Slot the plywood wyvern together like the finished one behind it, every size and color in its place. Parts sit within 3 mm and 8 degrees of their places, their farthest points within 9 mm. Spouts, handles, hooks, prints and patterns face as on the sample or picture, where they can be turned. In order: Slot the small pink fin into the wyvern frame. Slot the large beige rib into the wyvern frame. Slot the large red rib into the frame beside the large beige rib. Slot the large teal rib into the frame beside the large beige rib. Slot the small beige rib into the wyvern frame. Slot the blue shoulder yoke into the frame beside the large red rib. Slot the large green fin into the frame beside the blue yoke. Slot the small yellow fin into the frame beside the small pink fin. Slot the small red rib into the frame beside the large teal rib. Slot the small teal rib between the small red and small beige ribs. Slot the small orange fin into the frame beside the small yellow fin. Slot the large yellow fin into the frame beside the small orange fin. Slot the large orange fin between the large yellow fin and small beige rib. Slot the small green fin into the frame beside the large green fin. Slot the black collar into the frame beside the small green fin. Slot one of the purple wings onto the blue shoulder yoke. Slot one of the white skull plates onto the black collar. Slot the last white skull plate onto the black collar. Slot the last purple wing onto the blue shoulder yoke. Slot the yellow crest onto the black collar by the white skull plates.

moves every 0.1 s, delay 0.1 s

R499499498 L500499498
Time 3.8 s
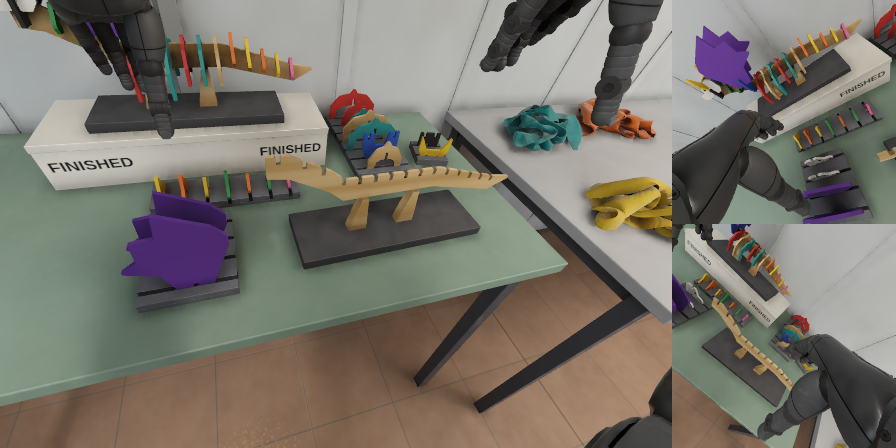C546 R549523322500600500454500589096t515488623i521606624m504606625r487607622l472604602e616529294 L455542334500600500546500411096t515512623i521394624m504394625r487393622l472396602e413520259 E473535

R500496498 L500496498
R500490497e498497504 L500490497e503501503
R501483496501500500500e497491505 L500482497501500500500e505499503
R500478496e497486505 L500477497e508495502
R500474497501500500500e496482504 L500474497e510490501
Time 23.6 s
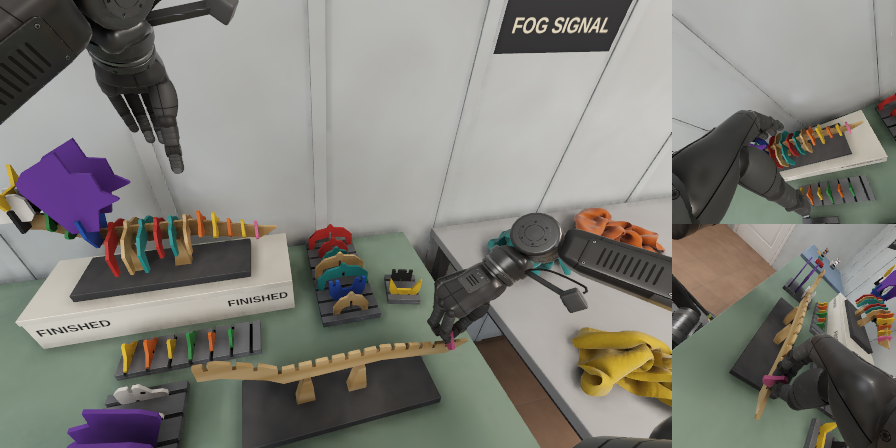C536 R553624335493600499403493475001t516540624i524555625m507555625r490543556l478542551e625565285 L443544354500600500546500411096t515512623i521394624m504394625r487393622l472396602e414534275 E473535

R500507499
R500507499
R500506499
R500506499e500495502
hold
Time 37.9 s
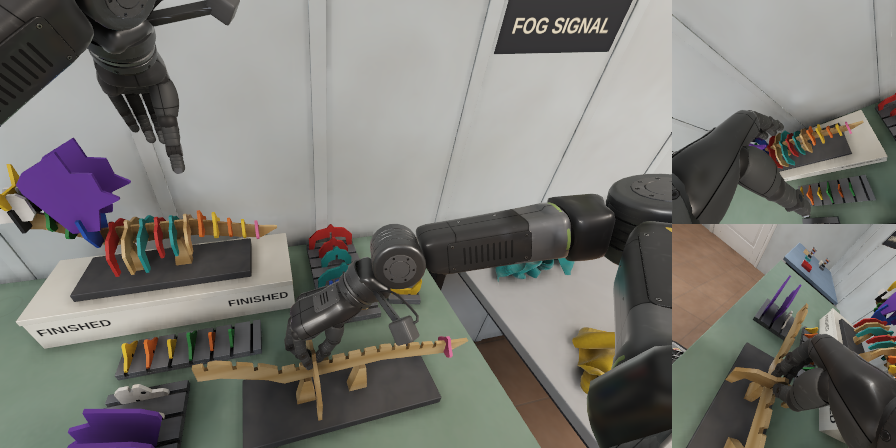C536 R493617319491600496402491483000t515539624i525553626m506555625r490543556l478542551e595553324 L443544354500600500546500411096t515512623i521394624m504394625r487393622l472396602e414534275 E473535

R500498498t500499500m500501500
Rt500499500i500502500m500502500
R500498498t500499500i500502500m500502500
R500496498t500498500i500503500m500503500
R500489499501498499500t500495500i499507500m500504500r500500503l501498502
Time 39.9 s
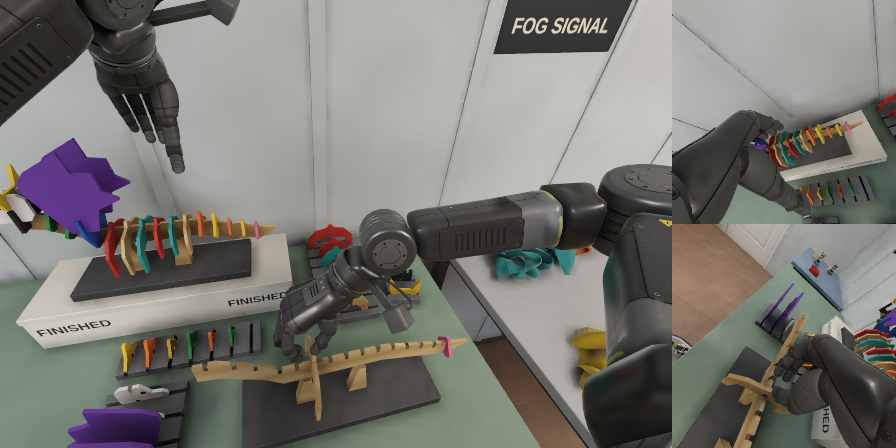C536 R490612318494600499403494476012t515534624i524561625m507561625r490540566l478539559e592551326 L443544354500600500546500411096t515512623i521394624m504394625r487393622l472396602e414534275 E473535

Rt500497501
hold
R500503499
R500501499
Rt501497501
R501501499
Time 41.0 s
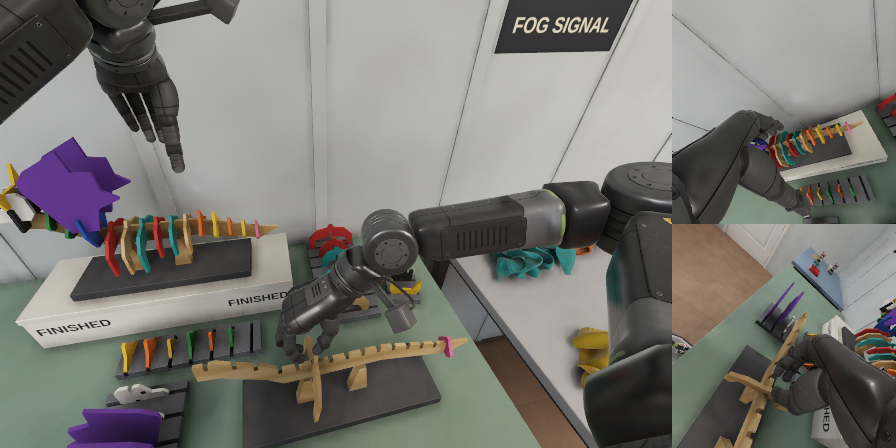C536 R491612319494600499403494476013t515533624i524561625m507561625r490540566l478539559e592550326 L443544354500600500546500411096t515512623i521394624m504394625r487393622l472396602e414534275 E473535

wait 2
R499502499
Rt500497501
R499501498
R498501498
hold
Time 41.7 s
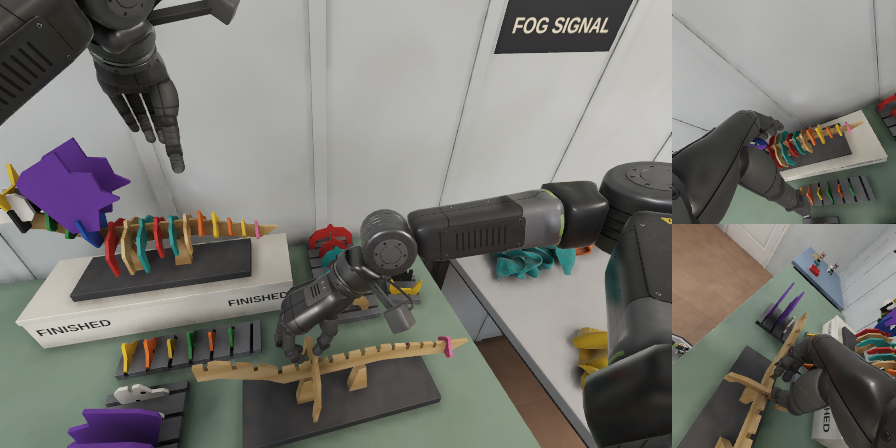C537 R490612318494600499403494476014t515532625i524561625m507561625r490540566l478539559e592550326 L443544354500600500546500411096t515512623i521394624m504394625r487393622l472396602e414534275 E473535

R499502498
R499503498t500499500
R500505498
hold
R500504499t500499500
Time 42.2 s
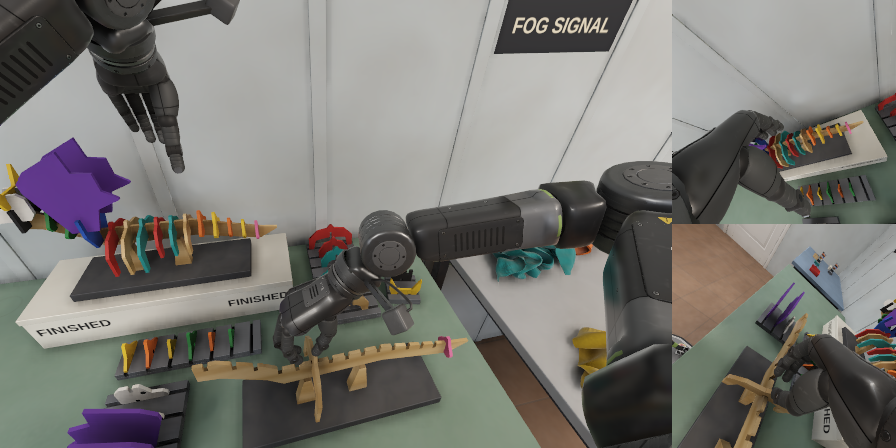C536 R490613318494600499403494476013t515533624i524561625m507561625r490540566l478539559e591550326 L443544354500600500546500411096t515512623i521394624m504394625r487393622l472396602e414534275 E473535

hold
Rt500499501
hold
R499504499
R499506498
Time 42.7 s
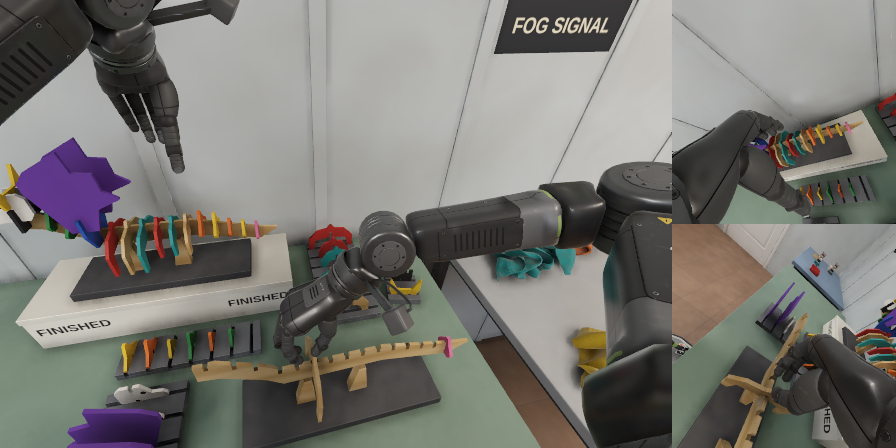C536 R490613318494600499403494476012t515534624i524561625m507561625r490540566l478539559e591550326 L443544354500600500546500411096t515512623i521394624m504394625r487393622l472396602e414534275 E473535

R499508498
R499509498
R499508498t500497500
hold
hold
hold
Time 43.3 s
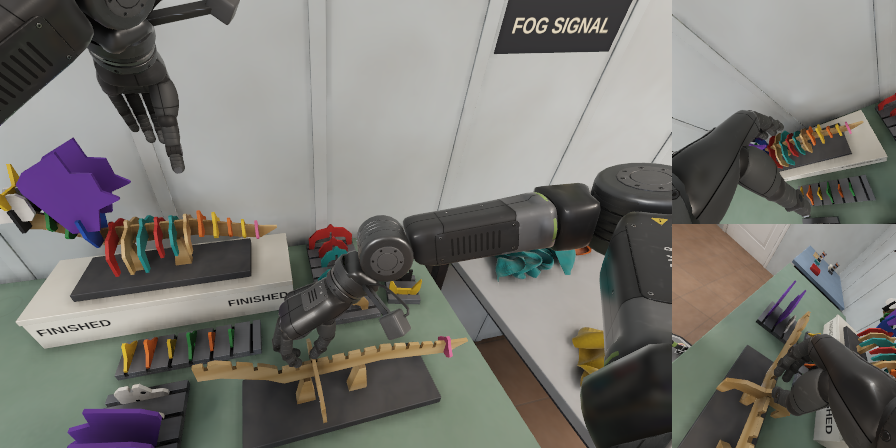C536 R490615318494600499403494476013t514533624i524561625m507561625r490540566l478539559e591551327 L443544354500600500546500411096t515512623i521394624m504394625r487393622l472396602e414534275 E473535

Rt501497501
R500504499
R500497499
R500489500499501500500t501497502
R500480505500506500500
R501477513500511500500t500501500
R502481525500514500500t500503499
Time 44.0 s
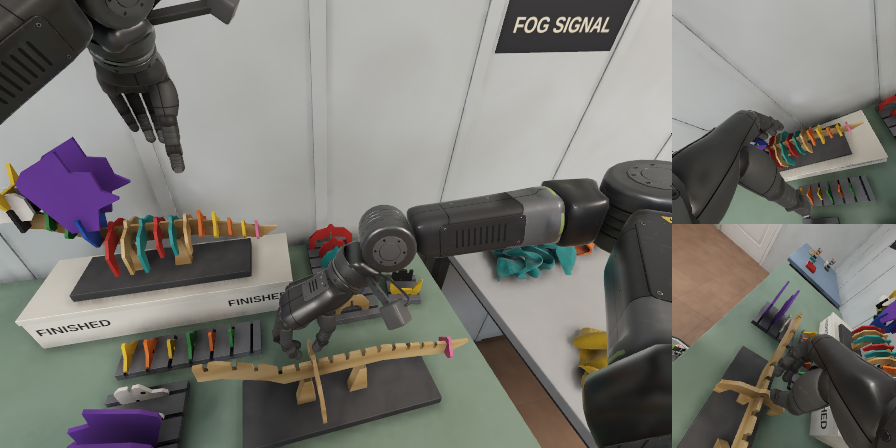C537 R490608321494600499402494484016t515530626i524561625m507561625r490540566l478539559e593549325 L443544354500600500546500411096t515512623i521394624m504394625r487393622l472396602e414534275 E473535

R502489536500516500500
R502497543500518500500e503496498
R503502545500518500500
R503503545501518500500
R503504545501518500500
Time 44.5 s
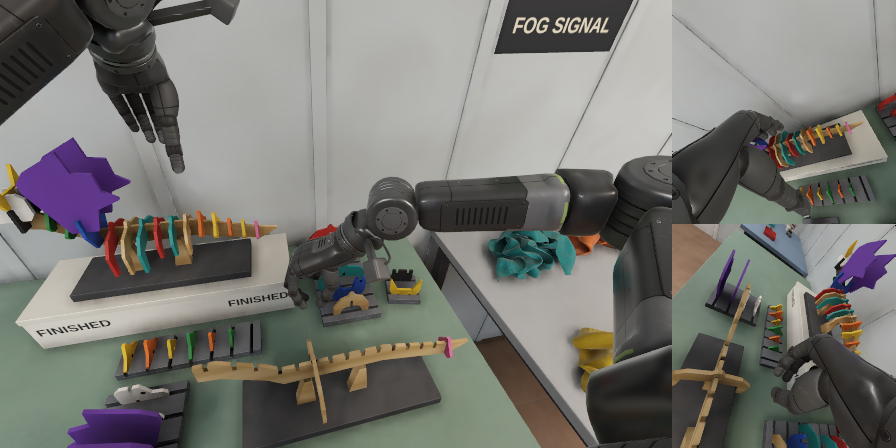C537 R492607343494600500401494515013t515533624i524561625m507561625r490540566l478539559e593548324 L443544354500600500546500411096t515512623i521394624m504394625r487393622l472396602e414534275 E473535

R503504545501519500500
R503504545501519499500e492498505
R503504544501518499500e490497506
R503503545501518500500e488499507
R503504545501519500500e486500508
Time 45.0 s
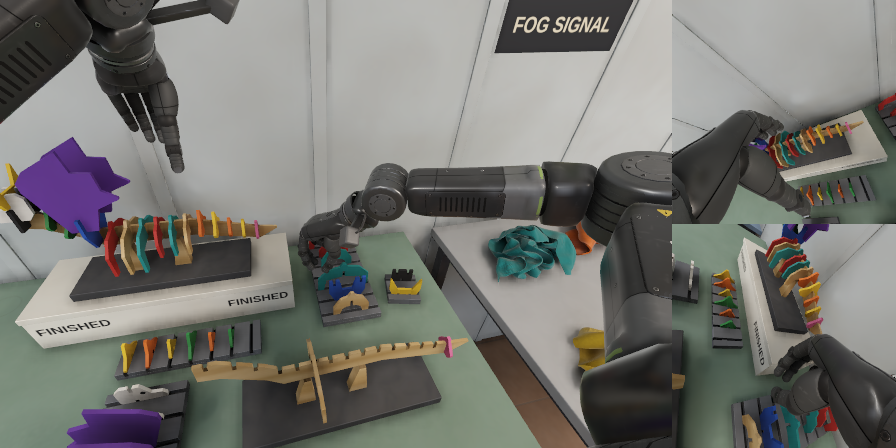C537 R493609368495600502412494547013t515533624i524561625m507561625r490540566l478539559e588547327 L443544354500600500546500411096t515512623i521394624m504394625r487393622l472396602e414534275 E473535

R503504544501519500500e485499508
R503504545501519500500e482499509
R503504545501518500500e479500510
R503504545500518500500
R503504545500519500500
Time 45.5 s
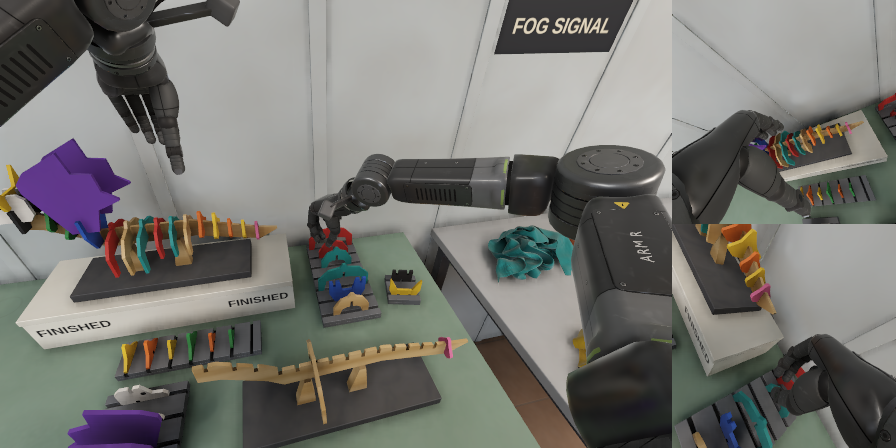C537 R495613393496600504432495573013t515533624i524561625m507561625r490540566l478539559e578548332 L443545354500600500546500411096t515512623i521394624m504394625r487393622l472396602e414534275 E473535

R503503545501519500500
R502504545501519499500
R502505544501519499500
R502509542501518500500
R502515536501517500500e461514507
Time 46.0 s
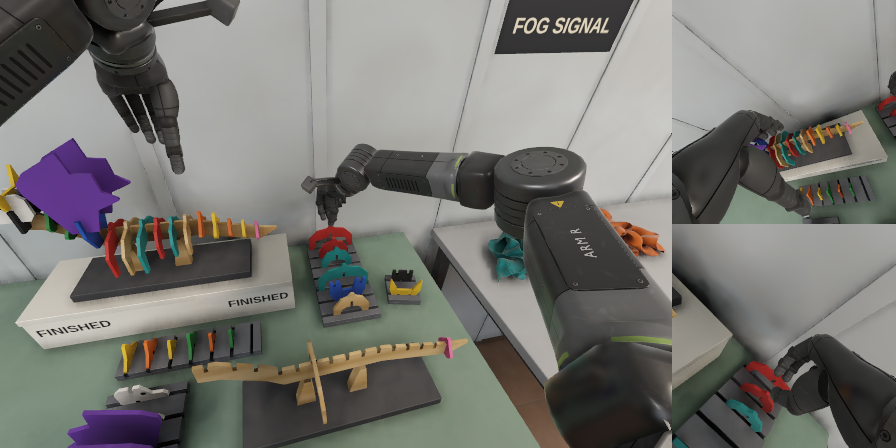C537 R497616417498600505461495592013t515533624i524561625m507561625r490540566l478539559e562552337 L443544354500600500546500411096t515512623i521394624m504394625r487393622l472396602e414534274 E473535

R502520528501515500500e463515505
R501520516501511499500
R500518506501507499500
R500509500501504500500
hold
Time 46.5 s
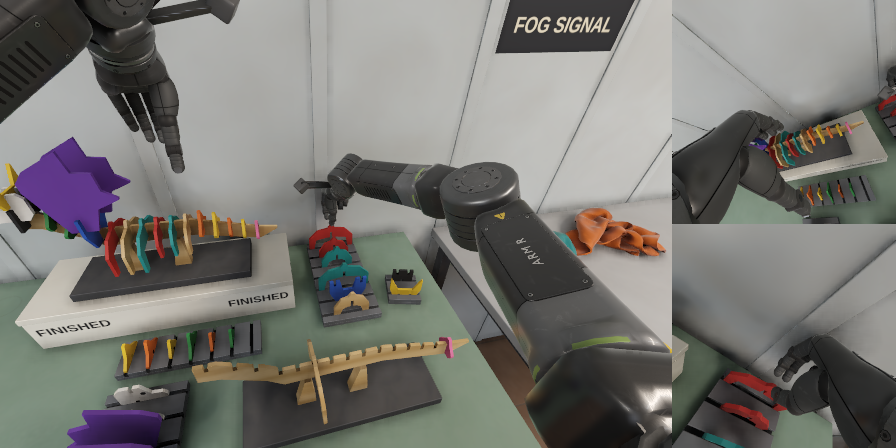C537 R498625425499600505478494597013t515533624i524561625m507561625r490540566l478539559e550558338 L443544353500600500546500411096t515512623i521394624m504394625r487393622l472396602e414534274 E473535

R500498499
hold
hold
R499505498
R500511499500499500500
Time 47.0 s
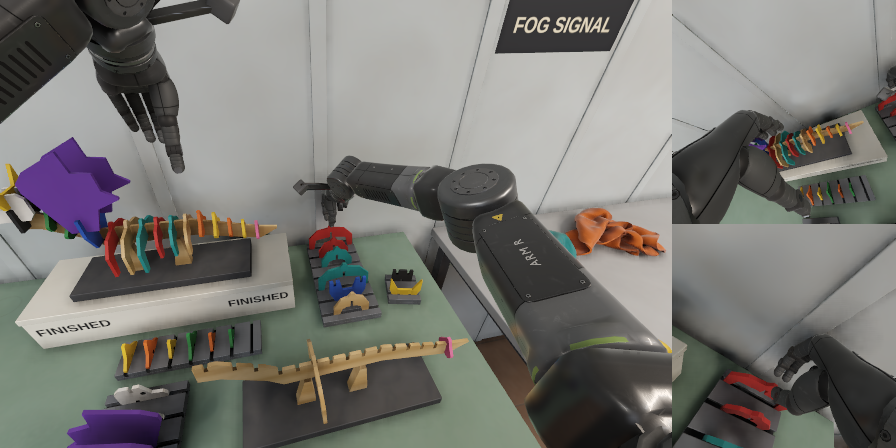C537 R498626426499600506479494597013t515533624i524561625m507561625r490540566l478539559e550558338 L443544353500600500546500411096t515512623i521394624m504394625r487393622l472396602e414534274 E473535

R500513499
R500511498t500503500i500498500m500497500
R499507498t500505500i500496500m500495500
R499503498i500496500m500495500
Rt500505500i500495500m500494500
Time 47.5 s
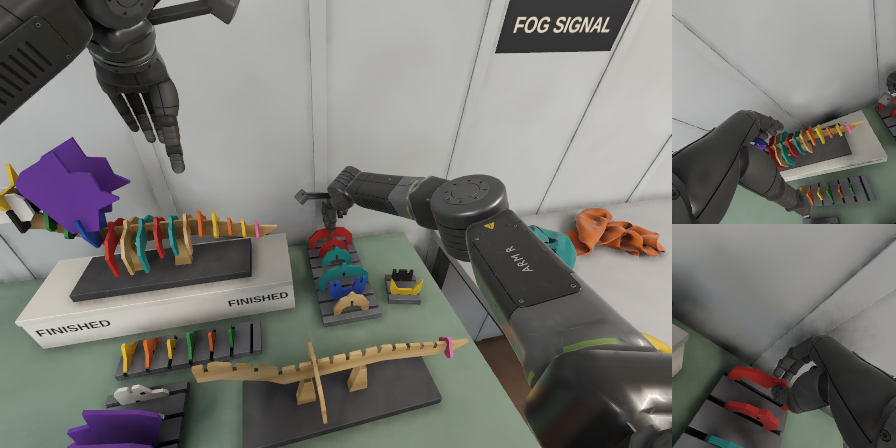C537 R497632426499600506478494597006t515537625i524558625m507557626r490540566l478539559e548562338 L443544353500600500546500411096t515512623i521394624m504394625r487393622l472396602e414534274 E473535

R500496498t500505500i500495500m500494500
R500493498t500500499i500495500m500499499
R500488498t500506498i499498499m499497498
R500477498t501516494i498495497m499493496r500501498l501500499
R500465498500499500500t502525490i498492496m499489495r500500497l501500497
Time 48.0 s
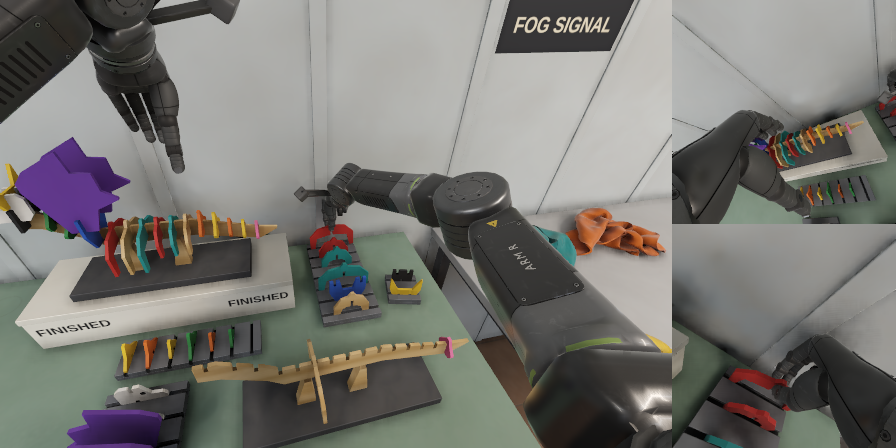C537 R498627426499600506478494597002t515538625i524555625m506555625r490540566l478539559e550559338 L443544353500600500546500411096t515512623i521394624m504394625r487393622l472396602e414534274 E473535

R499459494500494500500t503527489i498489496m499488494e512478499
R498459488500488500500t503525489i498489495r500500497
R498464478500485500500i497488495m498487493r500500497l501501498
R497469470500484500500l501501498
R496476461500483500500r500500497l500501498
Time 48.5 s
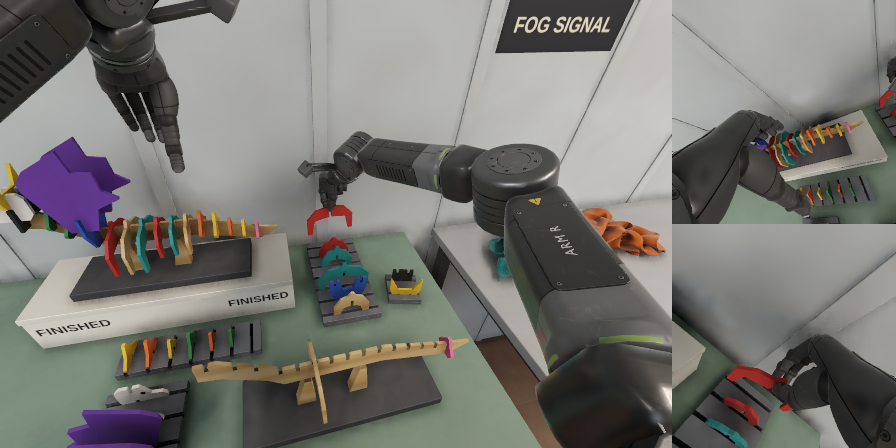C537 R497608418498600506459494591000t515539624i523555625m506554625r490540561l479540555e562549336 L443544353500600500546500411096t515512623i521394624m504394625r487393622l472396602e414534274 E473535

R495481453500481500500
R494486448499480500500m500488494r500500497l500500498e533490489
R493489446499480500500
R493492445499480500500r500501498l500501498
R493493445499480500500
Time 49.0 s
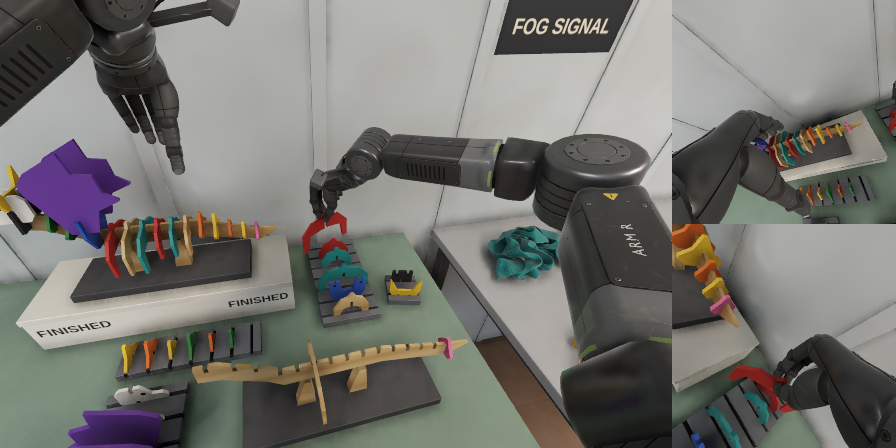C536 R494602392496600505430494571000t515540624i523555625m506555626r491540558l479540552e579545331 L443545354500600500546500411096t515512623i521394624m504394625r487393622l472396602e414534275 E473535

R494493445499480500500
R494493445499480500500t502524490r499501499l500501499
R494493445499480500500e515500492
R493493445499480500500e512499493
R493493445499480500500r500502499e510499494
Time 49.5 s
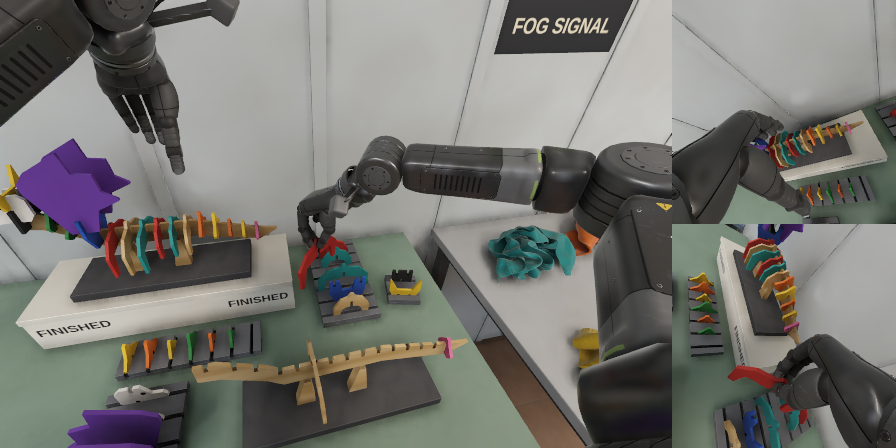C537 R491598364495600503409494542000t515539624i523555625m506555626r490542557l478542551e589545327 L443544354500600500546500411096t515512623i521394624m504394625r487393622l472396602e414534275 E473535

R493494445499480500500e509501495
R493493445500480500500e506498496
R494494445499480500500
R493494445499480500500
R493498447499480500500
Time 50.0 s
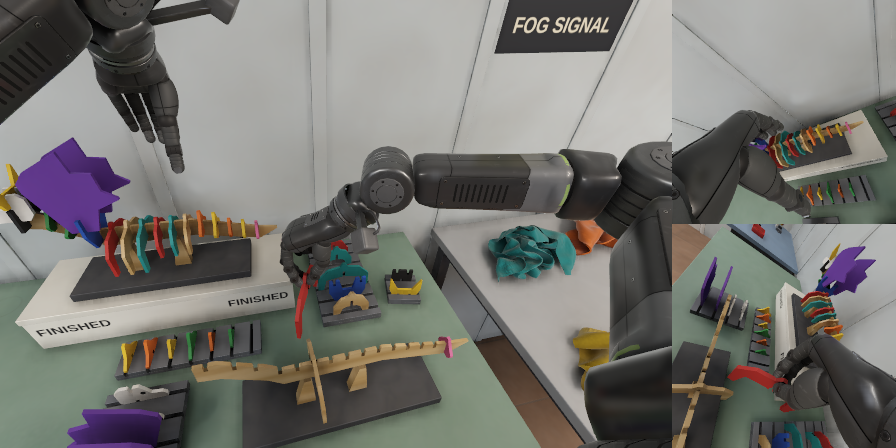C537 R488595336494600501400494507000t515540624i523555625m506555626r490543556l478542551e592544325 L443544354500600500546500411096t515512623i521394624m504394625r487393622l472396602e414534275 E473535

R494504452499481500500
R495512459499483500500
R496521471500485500500
R498529481500487500500e491510506
R499527491499493500500e495508503
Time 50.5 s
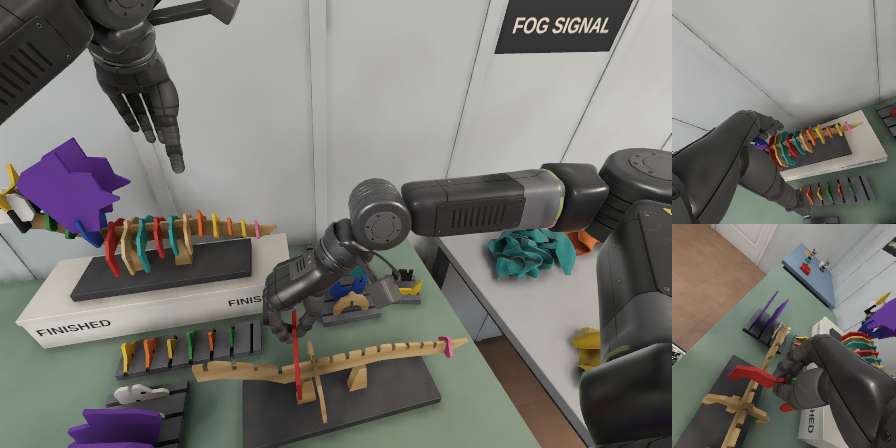C536 R486604318494600499403494477000t515540624i523555625m506555626r490543556l478542551e588548328 L443545354500600500546500411096t515512623i521394624m504394625r487393622l472396602e414534275 E473535

R500522496
R500512498500500500500
R499502499
hold
hold
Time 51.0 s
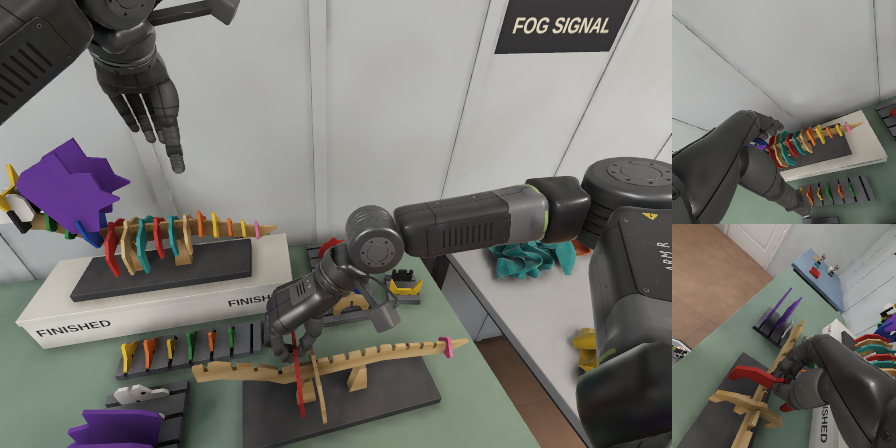C537 R486610317494600498403494475000t515540624i523555625m506555626r490543556l478542551e587550328 L443544354500600500546500411096t515512623i521394624m504394625r487393622l472396602e414534275 E473535

hold
R500502498500498500500
R500504498499497500500
R500505498
R500504499
R500505499
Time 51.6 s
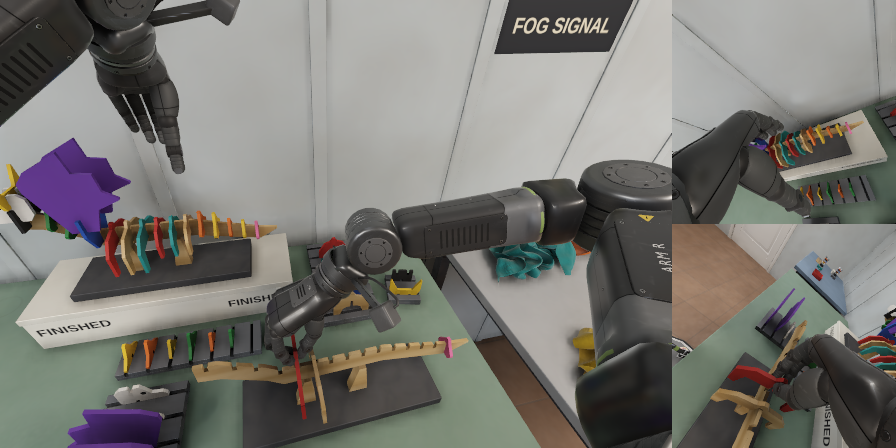C537 R486612317494600497404494473000t515540624i523555625m506555626r490543556l478542551e587551328 L443544354500600500546500411096t515512623i521394624m504394625r487393622l472396602e414534275 E473535

R500505499
R500505498
R500506498
R500507499
R500508499
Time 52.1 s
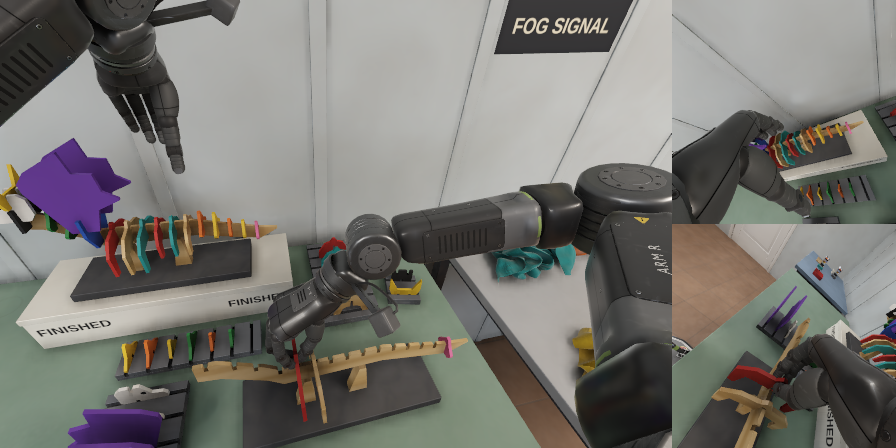C536 R486614317494600497404493473000t515540624i523555625m506555625r490543556l478542551e587552329 L443544354500600500546500411096t515512623i521394624m504394625r487393622l472396602e414534275 E473535

R500508499
R500508499
R500509499
R500509498
hold
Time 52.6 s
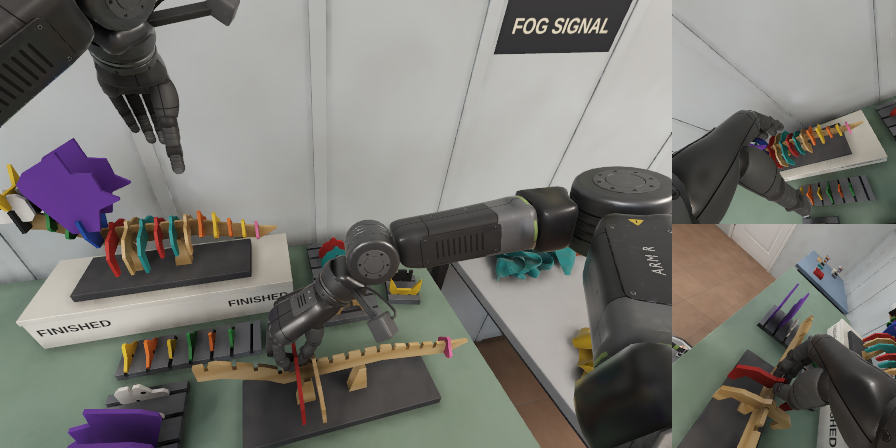C536 R486617317494600497404493473000t515540624i523555625m506554625r490543556l478542551e586553329 L443544354500600500546500411096t515512623i521394624m504394625r487393622l472396602e414534275 E473535

R501505499
hold
hold
R501502499t500512496i499494498m500494498
R501499499t500501500i500499500m500499500
R500499499t500499500i500501500m500501500
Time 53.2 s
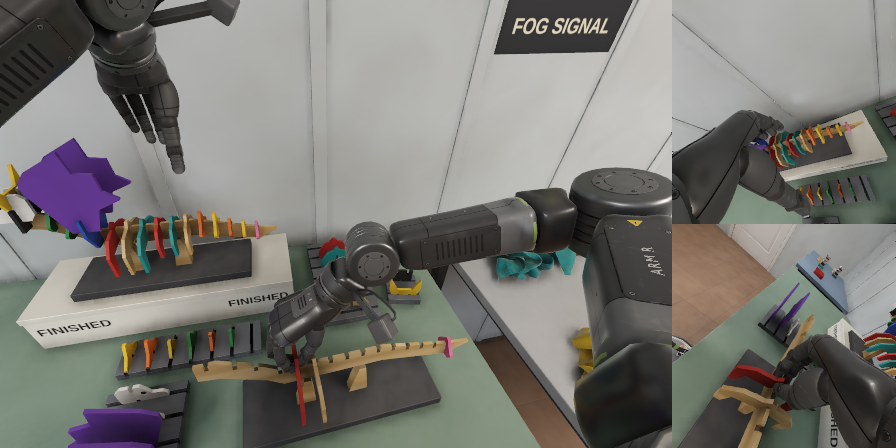C536 R486617317494600497404493473002t515539625i524556625m507555626r490543556l478542551e587553329 L443544354500600500546500411096t515512623i521394624m504394625r487393622l472396602e414534275 E473535

R500499499500500500500t500499500i500502500m499501500
R500498498t500498499i500502499m500502499
R500496498t500498499i500503499m500502499
R500490499t500496500i500504500m500504499
R499484500501501500500t500497500i500503500m500503500
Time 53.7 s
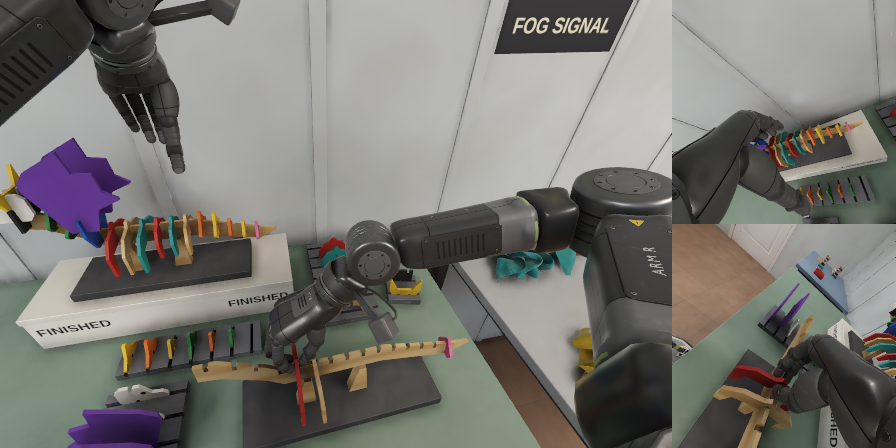C537 R486615317494600497404493473008t515536624i524559625m506558625r490543556l478542551e587553329 L443544354500600500546500411096t515512623i521394624m504394625r487393622l472396602e414534275 E473535

R497482499i500501500r500499502l500499501
R494484497501502500500t500499500i500499500r500498506l501498505e495489502
R491490496r500499504l500499504
R490497496500501499500r500497504l501498506
R493501497500501499500r500498504
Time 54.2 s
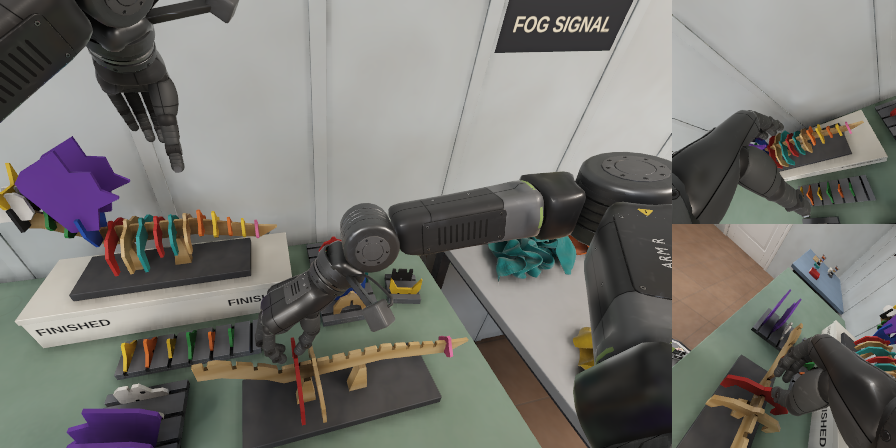C537 R483609316494600498403494475012t515533624i524560625m506560625r490541561l478540556e585548330 L443544354500600500546500411096t515512623i521394624m504394625r487393622l472396602e414533275 E473535

R498503498i500501500
R502505499l500500502
R504506500r500500502
R502507499
R501506499r500501501
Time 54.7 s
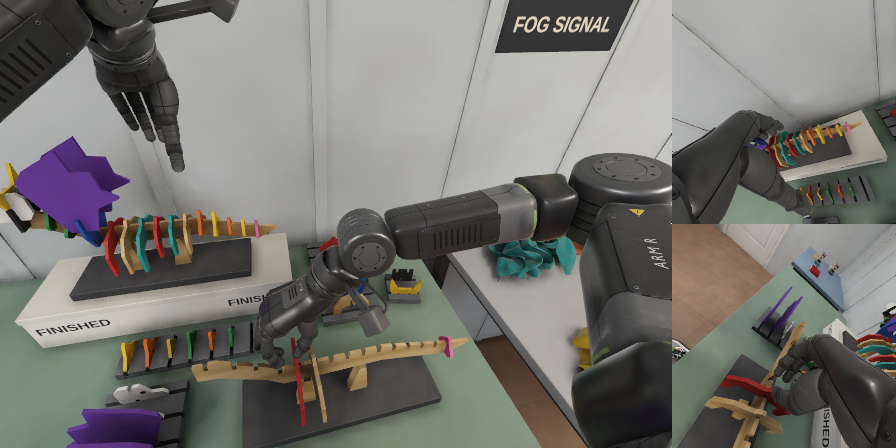C537 R483611316494600499403494476011t515534624i524561625m506560625r490539565l478539559e585549330 L443544354500600500546500411096t515512623i521394624m504394625r487393622l472396602e414533275 E473535

R500507498500500500500t500498501r500501501
hold
hold
Rt501498501
hold
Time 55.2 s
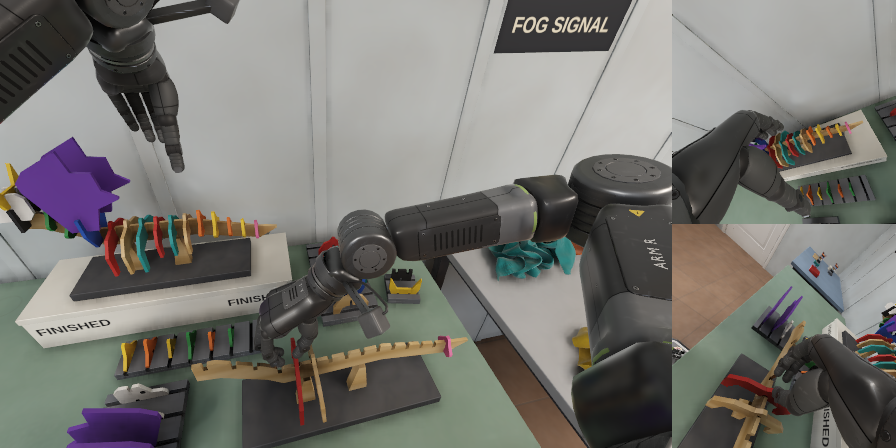C537 R483612317494600499403494476012t514534624i524561625m506560625r490540566l479539559e584550330 L443544354500600500546500411096t515512623i521394624m504394625r487393622l472396602e414534275 E473535

R500506499t501498501
R500505499
R499502499t502497501
R500501499
R501502499
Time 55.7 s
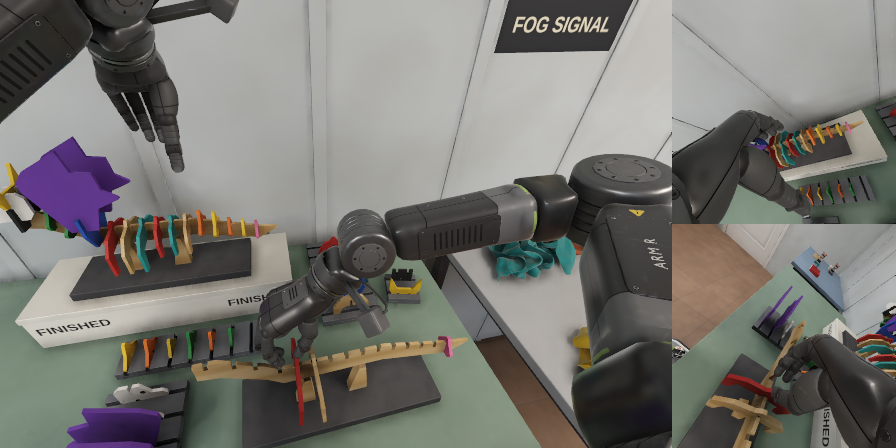C537 R484611317495600499403494476013t515533625i524561625m506560625r490540566l479539559e585550330 L443544354500600500546500411096t515512623i521394624m504394625r487393622l472396602e414534275 E473535

R502503499
R502504498
R501505498
Rt500497501
hold
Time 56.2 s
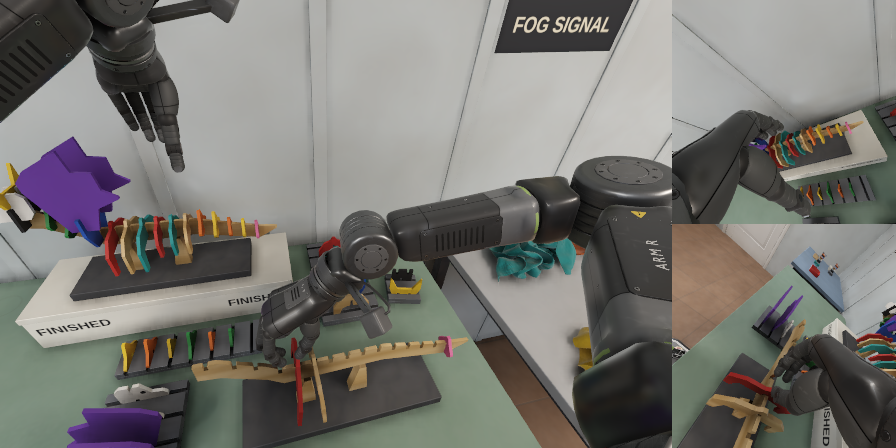C537 R484612317494600499403494476012t516533624i524561625m506560625r490540566l479539559e585550329 L443544354500600500546500411096t515512623i521394624m504394625r487393622l472396602e414534275 E473535

hold
hold
R500505498
R499508498
R498510498t499497500
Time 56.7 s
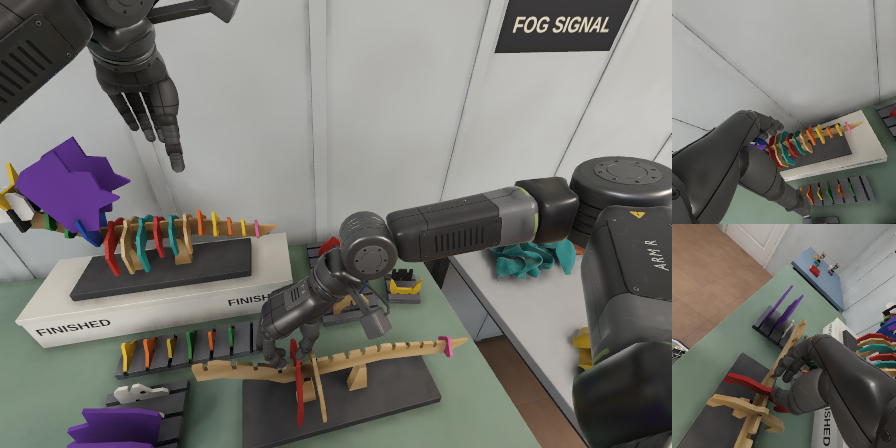C537 R484613317494600499403494476012t515533625i524561625m506560625r490540566l479539559e585550330 L443544354500600500546500411096t515512623i521394624m504394625r487393622l472396602e414534275 E473535

R499510499
R500507499
R500505499
hold
Rt500496502
hold
R500501499
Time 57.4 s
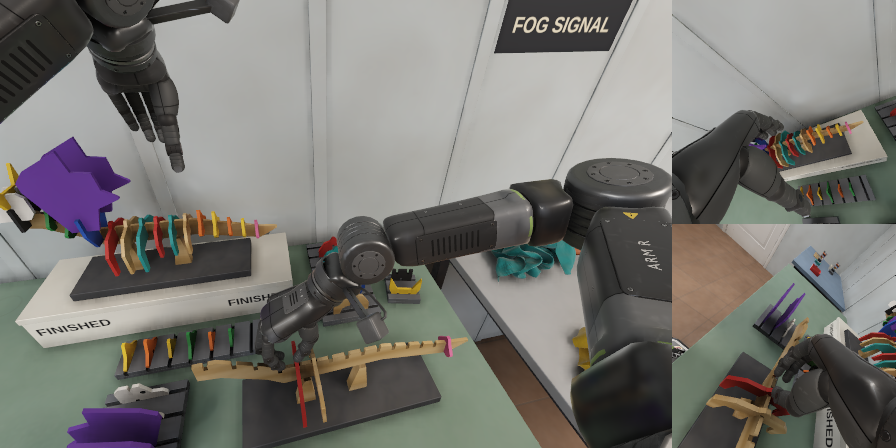C537 R483614317494600499403494476012t515534624i524561625m506560625r490540566l479539559e584551330 L443544354500600500546500411096t515512623i521394624m504394625r487393622l472396602e414534275 E473535

R500494499500501500500
R501485503500505500500
R504477510500512500500t500499500
R507479518500517500500t500502499e514487491
R509487525500519500500e512493492
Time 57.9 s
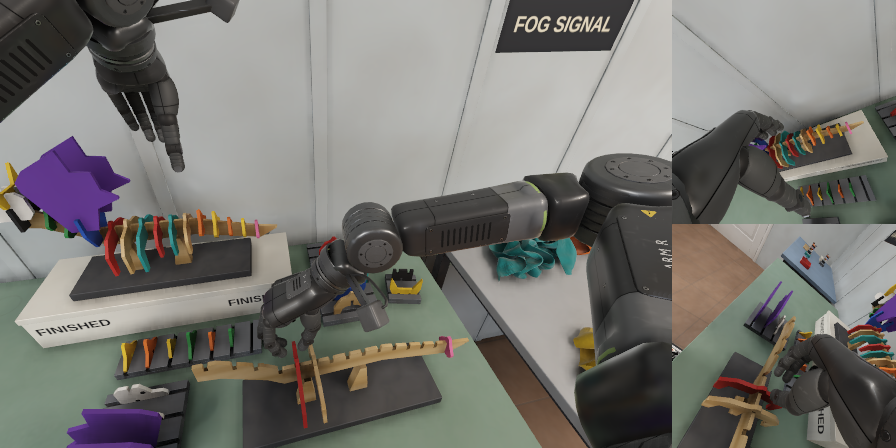C537 R485607321494600499401494491015t515531625i524561625m506560625r490540566l479539559e588547327 L443543353500600500546500411096t515512623i521394624m504394625r487393622l472396602e415533274 E473535

R509495529500519500500t500502499e511499493
R509500532501519500500
R510504531501519500500
R510503531501519500500
R510504530500519500500
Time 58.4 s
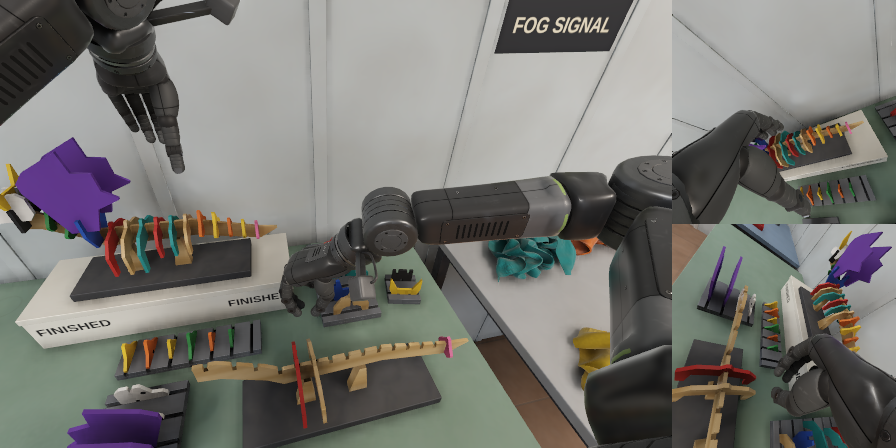C537 R490608338494600501403494525013t515533624i524561625m506560625r490540566l479539559e593548324 L443544354500600500546500411096t515512623i521394624m504394625r487393622l472396602e414534275 E473535

R510504530500519500500
R510504530501519500500
R510504531501519500500
R510504531501519500500
R510504530500519499500e498500502
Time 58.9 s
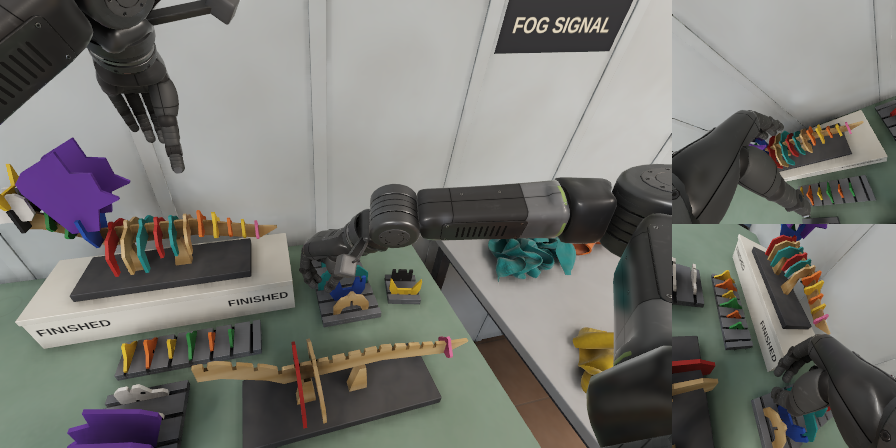C537 R496611355495600503418494557013t515533624i524561625m506560625r490540566l479539559e594550324 L443544354500600500546500411096t515512623i521394624m504394625r487393622l472396602e414534275 E473535

R510504530500519499500e495498503
R510504531501518500500
R510504531501518500500
R510504530501519500500
R510506530501519500500
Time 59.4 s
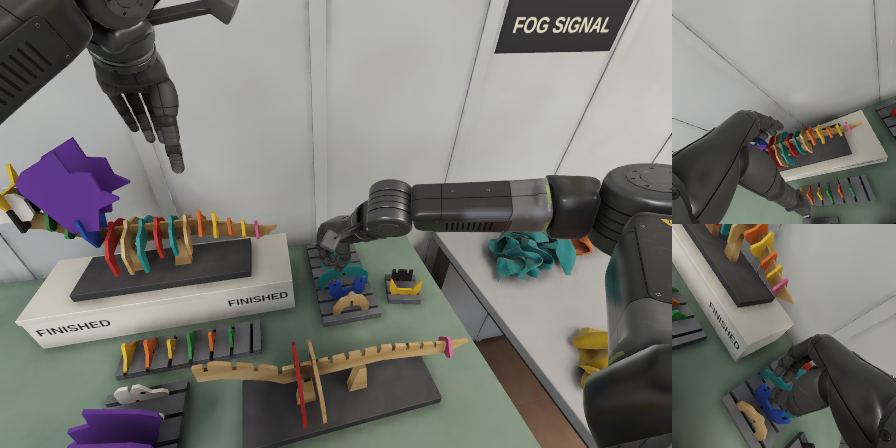C537 R501613372496600504442494581013t515533624i524561625m506560625r490540566l479539559e591551326 L443544354500600500547500411096t515512623i521394624m504394625r487393622l472396602e414534275 E473535

R510508530501519500500
R509511527500519500500
R508517524500519499500
R505520517501517499500e483506509
R502519509501512500500e488505506
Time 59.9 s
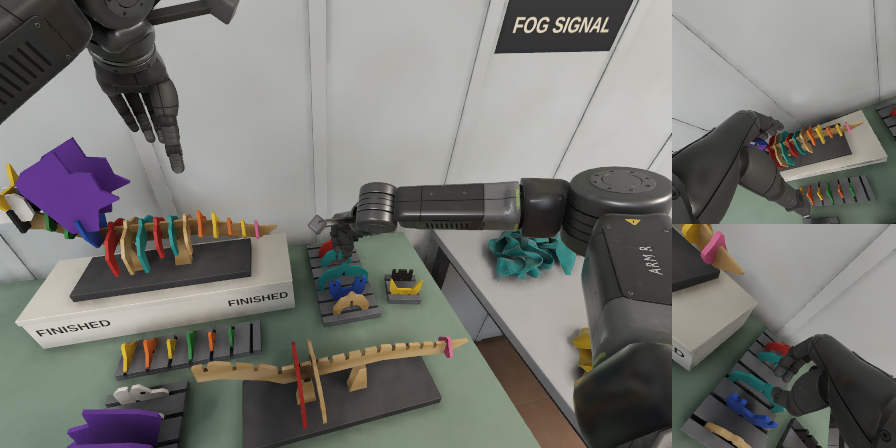C537 R506621386499600505472495596013t515533624i524561625m506560625r490540566l479539559e584554330 L443544354500600500546500411096t515512623i521394624m504394625r487393622l472396602e414534274 E473535

R501513502501507500500
R501506499
hold
hold
hold
hold
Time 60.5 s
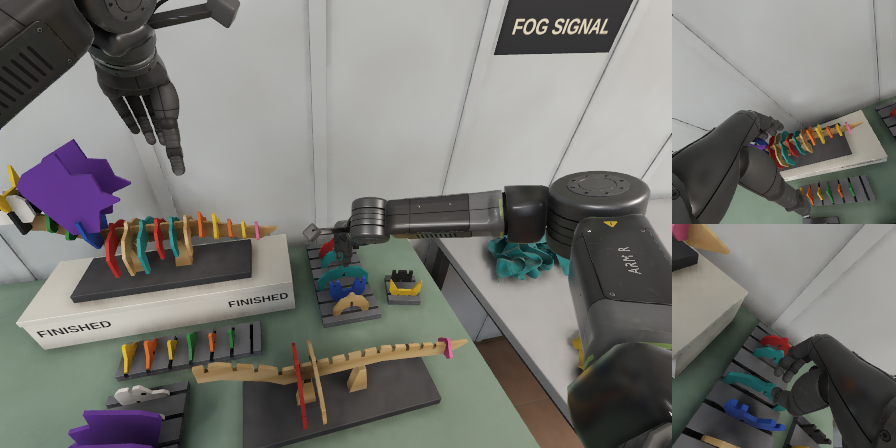C536 R506626387499600506478494597013t515533624i524561625m506560625r490540566l479539559e583556331 L443545354500600500547500411096t515512623i521394624m504394625r487393622l472396602e414534275 E473535

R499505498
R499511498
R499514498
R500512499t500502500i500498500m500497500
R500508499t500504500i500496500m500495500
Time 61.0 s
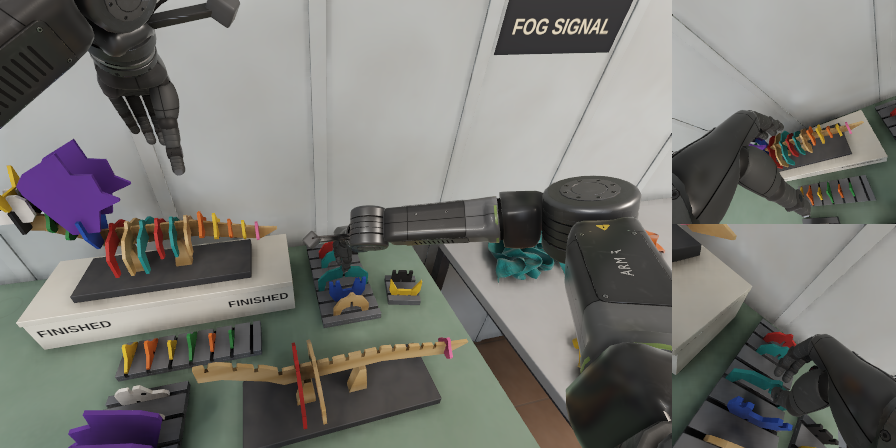C536 R506631387499600506478494597012t515533624i524561625m506560625r490540566l479539559e582558331 L443545354500600500546500411096t515512623i521394624m504394625r487393622l472396602e414534275 E473535

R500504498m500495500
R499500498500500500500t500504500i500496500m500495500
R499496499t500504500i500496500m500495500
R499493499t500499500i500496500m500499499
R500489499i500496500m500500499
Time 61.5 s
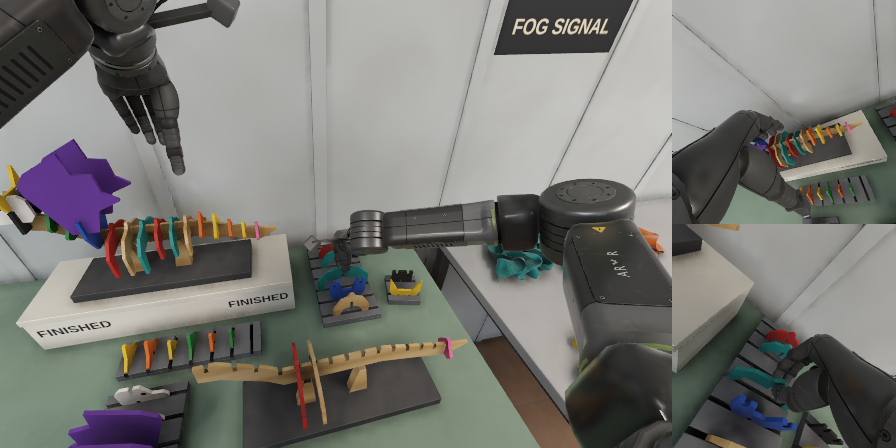C536 R506632387499600506478494597004t515536625i524555625m507554626r490540566l479539559e582558331 L443545354500600500546500411096t515512623i521394624m504394625r487393622l472396602e414534275 E473535

R500481498500499500500t500503499i499500500m500497499
R500472498500497500500t501514496i499497498m499493497r500500499l500500499
R499467494500491500500t502523492i498493496m499489495r500500497l501500497e510485495
R498466489500485500500t503526489i498488495m499487493
R498469483500482500500r500500497
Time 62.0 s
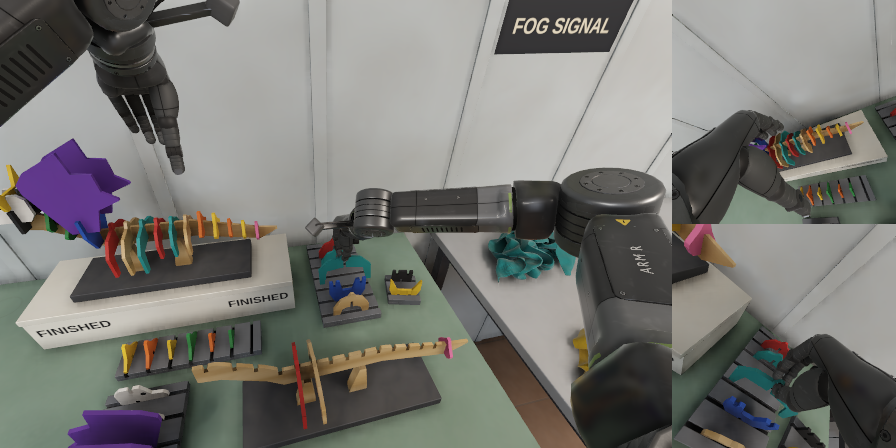C537 R506618384498600506466494594000t517540624i523553624m507553625r490540564l479539557e587552329 L443544354500600500547500411096t515512623i521394624m504394625r487393622l472396602e414534274 E473535

R498472478499481500500t500518493i498491497m498489495r500500497l501500498
R497477473499481500500t495513495i498494498m497492496l501500498
R497480471500481500500t495513495r500500497l500500498
R496483469500481500500t496513494i498492496m500496498r500500497l500500498
R496484468500481500500t496515493i498491496l500500498
